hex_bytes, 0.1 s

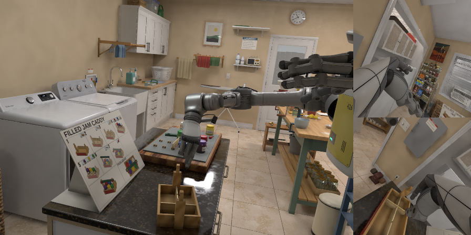R 70 362 857, -15 98 -12, -3 -13 -99, 14, tips 15 29 134, 16 72 135, 7 47 80, -11 44 71. L 221 30 468, -76 34 56, 65 40 64, 104, tips 9 10 133, 25 -112 135, 6 -113 135, -11 -113 131. Base. Camera 1465, 2 23 97, 100 -9 0

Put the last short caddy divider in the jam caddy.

7D57517E28107698AEDD3800800800800800800800800800800800800800800800800800800000800800800800800800800800800800800800800800800
